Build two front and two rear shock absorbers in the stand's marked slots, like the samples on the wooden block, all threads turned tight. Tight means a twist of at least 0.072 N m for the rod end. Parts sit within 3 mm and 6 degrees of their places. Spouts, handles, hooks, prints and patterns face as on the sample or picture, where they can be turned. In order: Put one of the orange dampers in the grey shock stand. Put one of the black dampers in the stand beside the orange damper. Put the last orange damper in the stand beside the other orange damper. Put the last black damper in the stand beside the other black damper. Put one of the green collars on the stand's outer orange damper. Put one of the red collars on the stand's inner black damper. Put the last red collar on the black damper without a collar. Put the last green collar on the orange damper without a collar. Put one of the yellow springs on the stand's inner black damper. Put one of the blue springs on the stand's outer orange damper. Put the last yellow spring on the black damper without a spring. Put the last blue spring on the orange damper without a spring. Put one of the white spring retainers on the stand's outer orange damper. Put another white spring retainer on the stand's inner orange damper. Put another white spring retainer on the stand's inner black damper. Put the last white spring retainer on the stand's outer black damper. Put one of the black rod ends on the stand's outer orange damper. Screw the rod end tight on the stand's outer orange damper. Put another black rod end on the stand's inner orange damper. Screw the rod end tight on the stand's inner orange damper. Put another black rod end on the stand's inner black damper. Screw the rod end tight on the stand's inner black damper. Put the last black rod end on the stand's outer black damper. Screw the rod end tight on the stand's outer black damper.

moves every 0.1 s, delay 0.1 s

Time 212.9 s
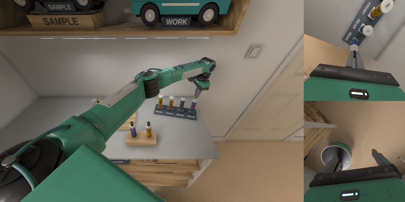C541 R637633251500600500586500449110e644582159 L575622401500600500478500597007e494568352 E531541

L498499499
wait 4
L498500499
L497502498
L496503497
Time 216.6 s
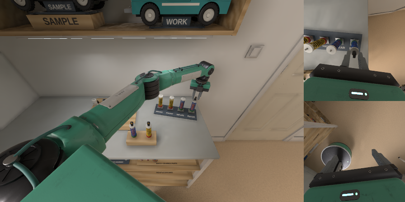C541 R637633251500600500586500449110e644582159 L575628400500600500596500470025e494570352 E531541

hold
L498499499500475500500
L498499499500450500500e503499498
L498499499500439500500
L498498499500439500500
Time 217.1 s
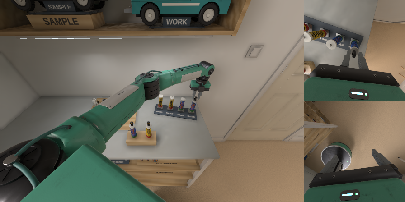C541 R637633251500600500586500449110e644582159 L575628400500600500599500516025e494570352 E531541

L498499499500439500500
L498499499500438501500e506498497
L498499499500438501500
L499498499500438500500
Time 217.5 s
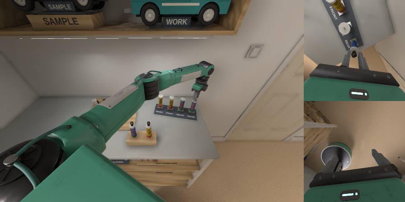C541 R637633251500600500586500449110e644582159 L575627400500600500549500587025e494570352 E531541

L498499499500438500500
L498500499500438500500
L498500499500439500500e505499498
L499499499500438500500
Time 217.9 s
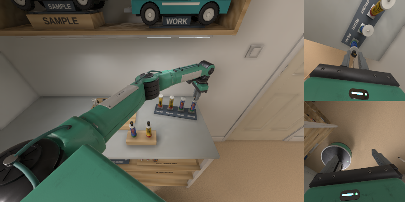C541 R637633251500600500586500449110e644581159 L575627400500600500463500593025e494571352 E531541

L498498499500438500500
L498499498500438500500
L498499500500439500500
L498499499500438500500e504500498
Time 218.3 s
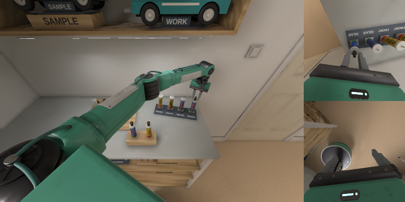C541 R637633251500600500586500449110e644582159 L575627400500600500404500529025e494572352 E531541

L498499499500438500500
L498499500500439500500
L499500499500438500500
L499499499500440500500e505499498
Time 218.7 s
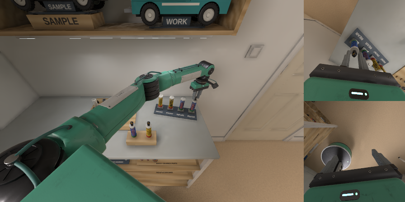C541 R637633251500600500586500449110e644582159 L575627400500600500418500443025e494573352 E531541

L498499499500451500500
L498498500501465500475
L498499499500480500500
hold
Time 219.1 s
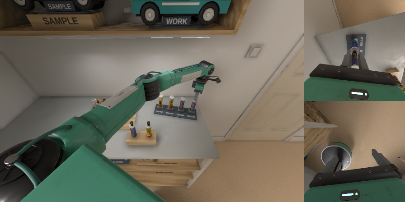C541 R637633251500600500586500449110e644581159 L575627400500600500468500405016e494572352 E531541

hold
L498499499500505500500
L498499499500525500500
L498499499500548500500
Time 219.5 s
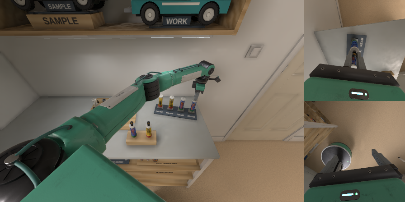C541 R637633251500600500586500449110e644581159 L575627400500600500465500406015e494572352 E531541

L498499499500559499500
L498499499500561500500e504497498
L498499499500561500500
L498499499500562500500
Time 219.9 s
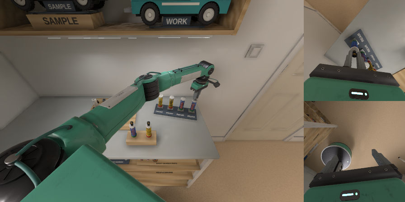C541 R637633251500600500586500449110e644581159 L575627400500600500407500464015e494572352 E531541

L498499499500562500500
L498499499500562500500e506496498
L498499499500562500500
L498499499500562500500
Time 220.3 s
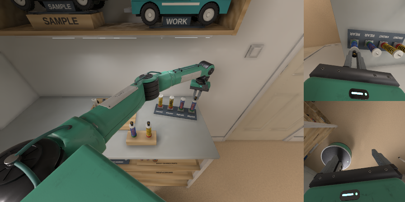C541 R637633251500600500586500449110e644581159 L575627400500600500414500551015e494571352 E531541

L498499499500562500500
L498499499500562500500
L498499499500561500500e506496498
L498499499500561500500
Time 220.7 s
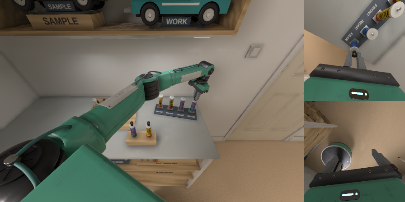C541 R637633251500600500586500449110e644582159 L575627400500600500486500599015e494571352 E531541

L498499499500562500500
L498499500500562500500
L498499499500562500500
L498499499500562499500e503496499
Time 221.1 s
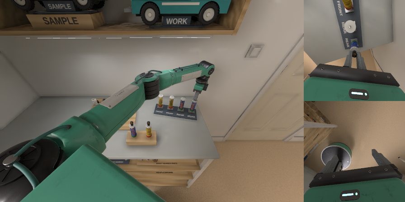C541 R637633251500600500586500449110e644581159 L575627400500600500569501573015e494570352 E531541

L498499499500562499500
L498499499500560499500
L499499499500549500500
L499499499500536500510
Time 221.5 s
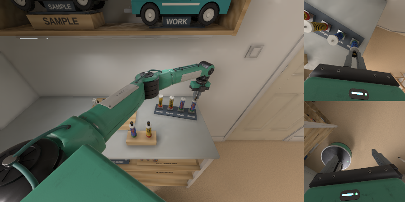C541 R637633251500600500586500449110e644582159 L575627400500600500600500494015e494570352 E531541

L499499499500519500500
L498499499500507499500
hold
hold
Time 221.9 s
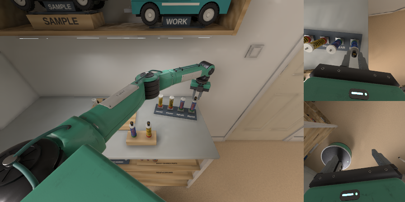C541 R637633251500600500586500449110e644581159 L575627400500600500595500470025e494570353 E531541

hold
L499499499500475500500
L499499499500450500500e507499498
L498499499500439500500
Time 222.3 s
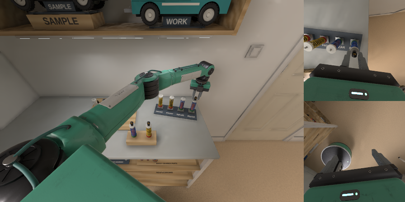C541 R637633251500600500586500449110e644582159 L575628400500600500600500493025e494570352 E531541

L498498500500438500500
L498499500500438501500
L498499499500438501500e506500496
L498499498500438500500
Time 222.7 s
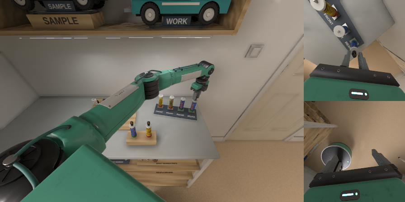C541 R637633251500600500586500449110e644581159 L575627400500600500568500574025e495570352 E531541

L498499499500438500500
L498499499500438500500
L498499499500438500500e504499498
L498499500500439500500
